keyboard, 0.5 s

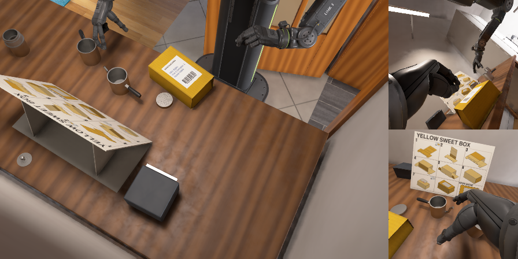R -236 843 709, 38 85 -35, -66 -1 -75, 81, tips 12 -10 104, 20 89 104, 5 88 105, -8 34 56, -18 33 50. L 168 830 687, -83 55 -10, 54 84 7, 0, tips 13 -36 102, 20 -43 105, 5 -41 105, -8 -35 51, -18 -34 46. Base. Camera 1758, 2 91 42, 100 -3 0

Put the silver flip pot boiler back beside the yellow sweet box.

R> a80 f20 w14 k4 e7 l5
